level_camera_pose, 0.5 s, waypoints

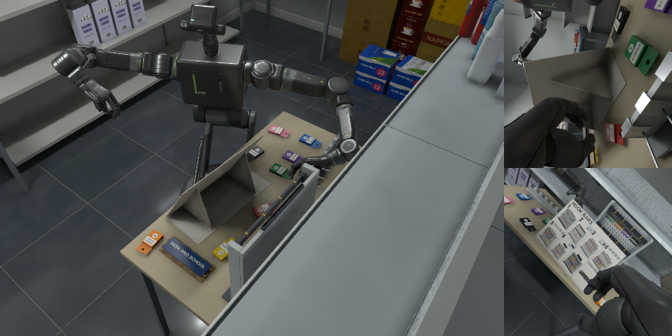R -542 933 1212, 7 100 -3, 91 -8 -42, 30, tips 15 37 124, 21 83 125, 0 83 126, -9 33 67, -19 34 61. L 200 1160 1062, -46 72 -52, 84 18 -50, 24, tips 18 -53 119, 21 -95 126, 4 -90 126, -9 -33 67, -20 -34 60. Base. Camera 1279, 0 71 70, 100 0 0
R365733553507600497591492458030t500500500i500500500m500500500r500500500l500500500 L550790515454572448584518450024t500500500i500500500m500500500r500500500l500500500 B500500500

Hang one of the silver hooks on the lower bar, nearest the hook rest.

Rt500501500i501500500r500500501l501500500 L554797518444573462568514428024l501500500
